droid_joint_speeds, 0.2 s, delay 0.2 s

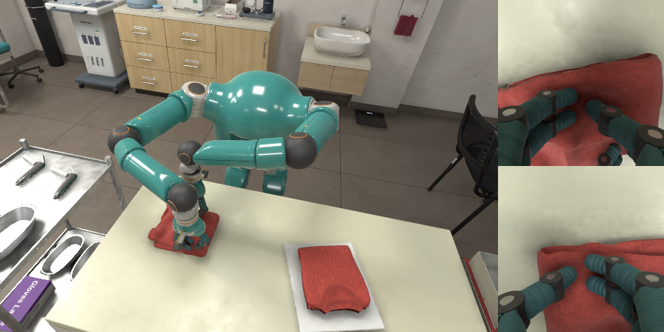R joints 112 48 -72 86 -85 93 -28, 541 -86 785, -12 0 -99, 1 -100 0, 7, tips 0 -13 145, 12 12 146, -12 12 146. L joints 135 23 -90 90 -82 77 169, 442 -124 802, 10 0 -100, 28 96 3, 8, tips 0 13 146, 12 -12 146, -12 -12 146. Torso joints 323. Base. Camera 1024 155 1545, -75 -14 -64, -22 97 5

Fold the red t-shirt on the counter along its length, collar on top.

[0.00, 0.00, 0.00, 0.00, 0.00, 0.00, 0.00, 0.91, 0.000, 0.000, 0.005, 0.000, 0.000, 0.000, 0.000, 0.000, 0.000, 0.01, -0.17, 0.02, -0.21, 0.02, 0.02, -0.04, 0.94, 0.000, 0.000, 0.000, 0.000, 0.000, 0.000, 0.000, 0.000, 0.000, 0.000, 0.000, 0.000, 0.00]
